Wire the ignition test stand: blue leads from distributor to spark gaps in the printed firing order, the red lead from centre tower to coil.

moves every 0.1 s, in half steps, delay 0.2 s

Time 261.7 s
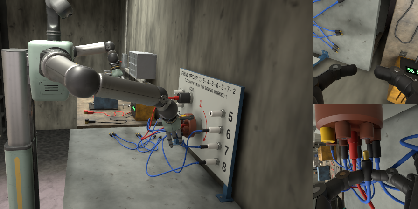C513 R522595540518559579518577438008t500489628i523578645m500515630r477578645e443530448 L439584705529592474474534590024t500522629i523398629m500480631r477399630e346525719

R510498501497484512500
R514500502497488510500
R518498503
R517498505
R515498504
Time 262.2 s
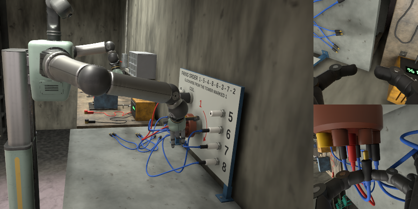C513 R525595540504562579518577439008t500489628i523578645m500515630r477578645e451530454 L439584705529592474474534590024t500522629i523398629m500480631r477399630e346525719

R512498501
hold
hold
R507496498
R511496497
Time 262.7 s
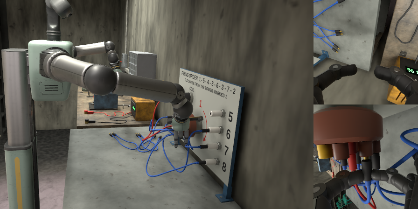C513 R528596542503562578517577438008t500489628i523578645m500515630r477578645e454530457 L438584705529592474474534590024t500522629i523398629m500480631r477399630e346525719

R515496500
R518496501
R521496500
R518496501
R519496499501500498500
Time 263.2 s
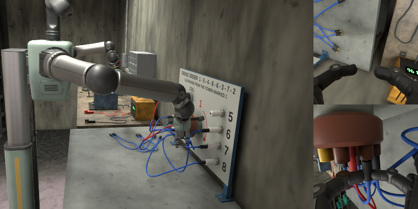C513 R530595542503562578517577438008t500489628i523578645m500515630r477578645e456530458 L438584705529592474474534590024t500522629i523398629m500480631r477399630e346525719

hold
hold
R506498500501500498500m500472480
R498498499500498500500t500511491i500506497m500478486r500506497
R498498499t500499498i500514492m500493496r500514492
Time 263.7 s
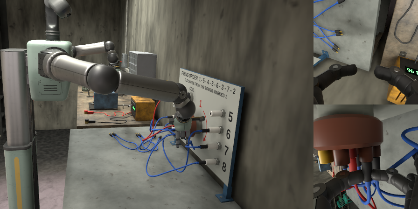C513 R530595542502562578517577439008t500489628i523578645m500515630r477578645e457530460 L438584705529592474474534590024t500522629i523398629m500480631r477399630e346525719

Rt500490502i500522485m500504501r500518490
Rt500489502i500519486m500506501r500516489
R498496501t500490502i500515488m500507502r500513490
R496498501500500500500t500495500i500511491
Ri500507493m500501500
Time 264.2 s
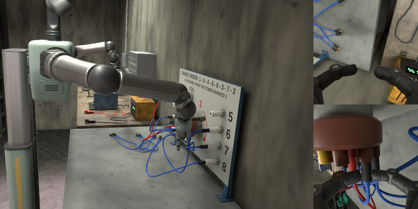C513 R530596542501562578517577439017t500482629i523597634m500517630r477595636e457529459 L439584705529592474474534590024t500522629i523398629m500480631r477399630e346525719

Rt500500499
R499498498i500502498
Rt500501500
Ri500503497
Ri500500499
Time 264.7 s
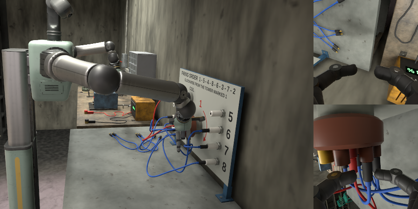C513 R530595542501562578517577439025t500478628i523605627m500520631r477602629e456529459 L439584705529592474474534590024t500522629i523398629m500480631r477399630e345525719

Ri500498501
R486496492i500498502
R468490481i500499501
R451486467
R438484462i500499501
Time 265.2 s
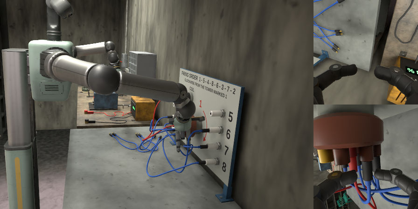C513 R529595542501562578517577439024t500479628i523604627m500520631r477603629e455529458 L439584705529592474474534590024t500522629i523398629m500480631r477399630e345525719

R433482458
R435482459
R445484466
R457488475
R475494487
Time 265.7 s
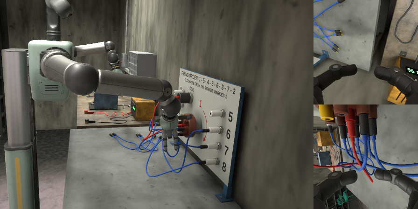C513 R515592533502562578517577439024t500479629i523602629m500520631r477603629e440528446 L438584705529592474474534590024t500522629i523398629m500480631r477399630e345525719

R491498493
hold
R498498499
hold
R497498497498500499500
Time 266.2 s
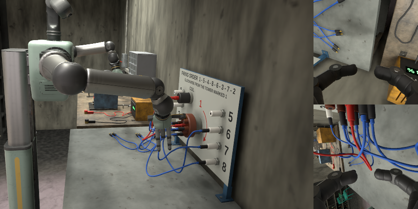C513 R507590528501562578517577439024t500479629i523603629m500520631r477603629e435528443 L439584705529592474474534590024t500522629i523398629m500480631r477399630e346525719

R493498488492500498500
R489494474485502496500
R483490456475502493500
R476486437465500490500
R470484423460498489500
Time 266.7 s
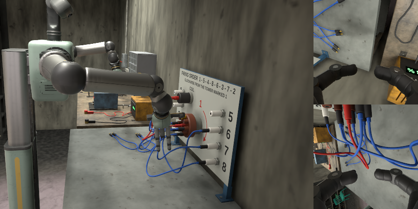C513 R506589525503567575518573434024t500479629i523603629m500520631r477603629e433527442 L439584705529592474474534590024t500522629i523398629m500480631r477399630e346525719

R468482416457498490500
R468480416461498491500
R472482430467496493500
R482488453478498496500
R491494479490500499500
